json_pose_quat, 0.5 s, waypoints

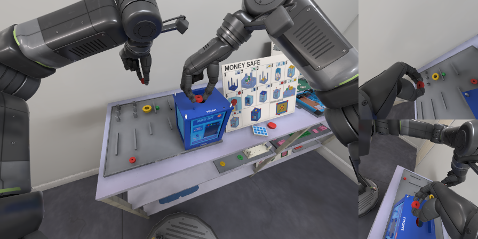R 443 26 267, -2 -3 -100, -20 98 -2, 17, tips 16 30 125, 24 62 126, 6 61 125, -10 43 56, -22 42 51. L 517 222 267, 3 12 -99, -76 -64 -10, 16, tips 16 -32 125, 24 -61 126, 6 -63 125, -10 -43 56, -22 -42 51. Base. Head 12 38. Camera 155 17 473, 67 16 -73, 20 -98 -3
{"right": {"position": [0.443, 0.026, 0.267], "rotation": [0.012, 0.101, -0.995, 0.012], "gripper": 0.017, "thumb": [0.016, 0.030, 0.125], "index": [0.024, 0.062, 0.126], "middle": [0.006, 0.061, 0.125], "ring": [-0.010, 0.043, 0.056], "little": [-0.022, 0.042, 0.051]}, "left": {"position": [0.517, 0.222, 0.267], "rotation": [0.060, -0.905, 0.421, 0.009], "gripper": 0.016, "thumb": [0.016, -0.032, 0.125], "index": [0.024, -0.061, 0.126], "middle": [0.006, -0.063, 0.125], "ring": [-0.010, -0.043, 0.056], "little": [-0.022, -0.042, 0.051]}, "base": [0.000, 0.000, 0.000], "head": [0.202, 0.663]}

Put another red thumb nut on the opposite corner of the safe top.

{"right": {"position": [0.489, -0.080, 0.253], "rotation": [0.019, 0.325, -0.945, 0.022], "gripper": 0.002, "thumb": [0.018, 0.045, 0.121], "index": [0.023, 0.053, 0.123], "middle": [0.006, 0.057, 0.123], "ring": [-0.011, 0.043, 0.056]}, "left": {"position": [0.530, 0.114, 0.251], "rotation": [0.023, -0.958, 0.275, 0.080], "gripper": 0.001, "thumb": [0.016, -0.046, 0.121], "index": [0.023, -0.055, 0.124], "middle": [0.005, -0.056, 0.122], "ring": [-0.011, -0.043, 0.056]}}
